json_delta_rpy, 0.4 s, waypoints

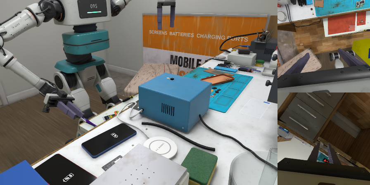R 438 -389 6, 97 -1 -23, -9 90 -42, 34. L 445 306 309, 0 0 -100, 0 -100 0, 128. Camera 1118 -774 449, -58 69 -42, 77 63 -3

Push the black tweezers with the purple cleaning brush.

{"right": {"position": {"x": -0.6, "y": -0.3, "z": -0.2}, "rotation": {"roll": -42.6, "pitch": -0.4, "yaw": 8.7}}, "left": {"position": {"x": 0.0, "y": 0.1, "z": 0.0}}}
